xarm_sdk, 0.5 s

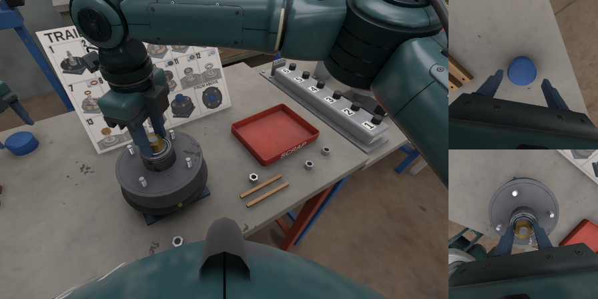R 394 134 155, -2 -1 -100, 95 -30 -1, 40. L 520 552 55, 1 -1 -100, 97 -25 1, 80. Base. Camera 108 0 451, 66 0 -75, 0 -100 0
right.set_servo_cartesian([394.3, 134.5, 155.0, -179.1, 1.2, 72.3])
right.set_gripper_position(311)
left.set_servo_cartesian([520.3, 551.8, 55.4, 179.5, 0.6, 75.3])
left.set_gripper_position(619)
base.move(0.0, 0.0, 0.0)

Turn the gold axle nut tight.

right.set_servo_cartesian([394.4, 134.0, 154.8, -179.1, 0.6, 135.4])
left.set_servo_cartesian([520.3, 551.9, 55.4, 179.5, 0.6, 75.3])
base.move(0.1, 0.0, 0.0)
